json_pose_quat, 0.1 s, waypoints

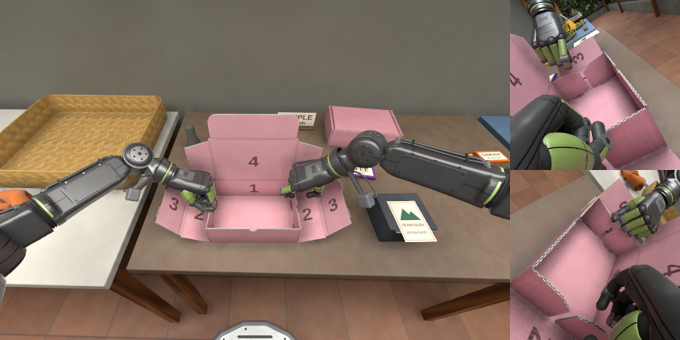R 453 -121 82, 18 0 -98, -2 100 0, 16, tips 17 25 107, 17 69 108, 6 42 74, -10 41 62, -22 39 57. L 436 127 49, -17 -29 -94, -4 96 -28, 0, tips 35 -65 102, 20 -42 64, 6 -40 64, -10 -37 59, -22 -37 55. Base. Head 0 49. Camera 102 0 593, 66 0 -75, 0 -100 0
{"right": {"position": [0.453, -0.121, 0.082], "rotation": [0.089, -0.012, 0.996, 0.000], "gripper": 0.016, "thumb": [0.017, 0.025, 0.107], "index": [0.017, 0.069, 0.108], "middle": [0.006, 0.042, 0.074], "ring": [-0.010, 0.041, 0.062], "little": [-0.022, 0.039, 0.057]}, "left": {"position": [0.436, 0.127, 0.049], "rotation": [0.086, 0.006, -0.986, 0.144], "gripper": 0.000, "thumb": [0.035, -0.065, 0.102], "index": [0.020, -0.042, 0.064], "middle": [0.006, -0.040, 0.064], "ring": [-0.010, -0.037, 0.059], "little": [-0.022, -0.037, 0.055]}, "base": [0.000, 0.000, 0.000], "head": [0.002, 0.850]}

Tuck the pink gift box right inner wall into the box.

{"right": {"position": [0.435, -0.161, 0.129], "rotation": [0.088, -0.012, 0.996, 0.000], "gripper": 0.017, "thumb": [0.017, 0.024, 0.107], "index": [0.017, 0.070, 0.108], "middle": [0.006, 0.042, 0.075], "ring": [-0.010, 0.041, 0.064], "little": [-0.022, 0.039, 0.058]}, "left": {"position": [0.432, 0.127, 0.043], "rotation": [0.087, 0.004, -0.986, 0.140], "thumb": [0.035, -0.059, 0.108], "ring": [-0.010, -0.038, 0.059], "little": [-0.021, -0.037, 0.055]}, "head": [0.007, 0.845]}
